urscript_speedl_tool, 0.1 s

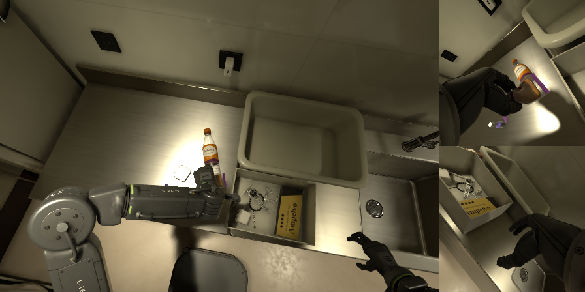R 447 694 -55, 0 100 0, -10 0 100, 58, tips 13 4 104, 20 74 105, 5 74 105, -9 34 55, -18 32 50. L -5 721 166, -1 100 0, 15 0 -99, 20, tips 13 -21 104, 20 -55 105, 5 -54 105, -8 -34 54, -18 -33 48. Base. Camera 1666, 4 92 38, 100 -5 0

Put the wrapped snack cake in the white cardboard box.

speedl(in_tool([0.000, 0.000, 0.000, 0.00, 0.00, 0.00]), a=5) # right
rq_move(70) # right
set_thumb([0.000, 0.000, 0.000]) # right
set_index([0.000, 0.000, 0.000]) # right
set_middle([0.000, 0.000, 0.000]) # right
set_ring([0.000, 0.000, 0.000]) # right
set_little([0.000, 0.000, 0.000]) # right
speedl(in_tool([0.200, 0.088, -0.010, 0.02, 0.07, 0.53]), a=5) # left
rq_move(202) # left
set_thumb([0.000, 0.000, 0.000]) # left
set_index([0.000, 0.000, 0.000]) # left
set_middle([0.000, 0.000, 0.000]) # left
set_ring([0.000, 0.000, 0.000]) # left
set_little([0.000, 0.000, 0.000]) # left
set_base([0.000, 0.000, 0.00])
